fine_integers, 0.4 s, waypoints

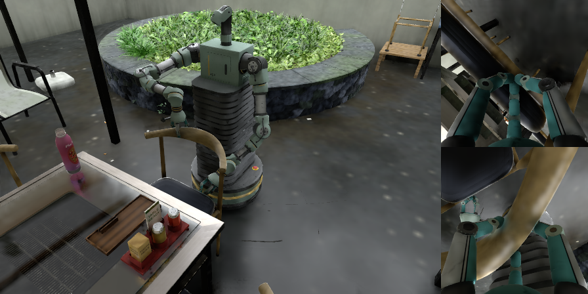R 405 -81 727, 0 0 -100, -84 -54 0, 28, tips 0 -28 146, 13 13 143, -15 13 144. L 490 133 417, 67 -36 -65, -57 31 -76, 0, tips 0 9 145, 8 -4 146, -4 -3 144. Base. Camera 1509 936 1660, -68 -45 -57, -55 84 -1
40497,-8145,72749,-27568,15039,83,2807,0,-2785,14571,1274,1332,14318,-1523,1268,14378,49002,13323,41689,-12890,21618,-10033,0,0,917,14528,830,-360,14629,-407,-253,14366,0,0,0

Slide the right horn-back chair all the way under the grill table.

40975,-8372,72638,-27582,15117,-19,1286,0,-285,13371,1292,-783,13788,-1164,-721,13743,49447,13495,41887,-12863,21606,-10048,0,0,688,14416,530,-260,14429,-602,-750,14483,2937,-470,65
